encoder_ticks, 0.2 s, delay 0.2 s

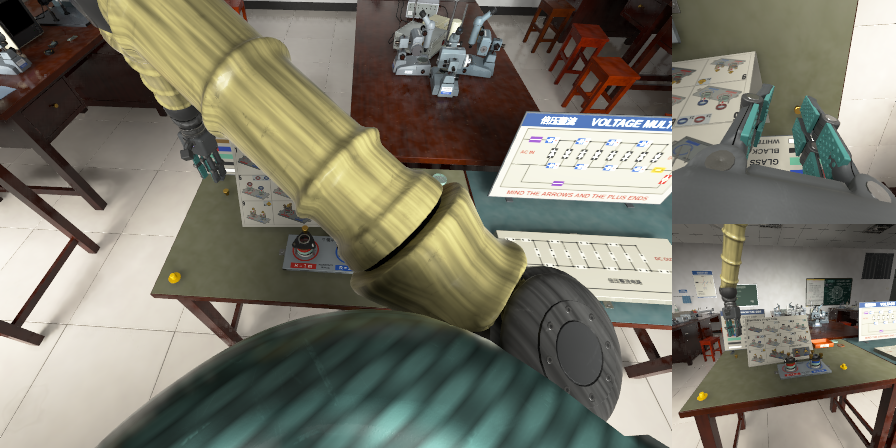R joints 118 -13 -11 78 24 -43 50, 880 -165 182, -1 0 -100, 88 48 -1, 36. Torso joints 808. Base. Head -38 54. Camera 108 -47 833, 47 -36 -81, -62 -79 0
3385,1896,1922,2934,2318,1557,2619,36,808,0,0,2048,1616,2659

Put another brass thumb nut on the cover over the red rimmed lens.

3254,1918,1877,2746,2318,1503,2706,36,807,0,0,2048,1616,2658
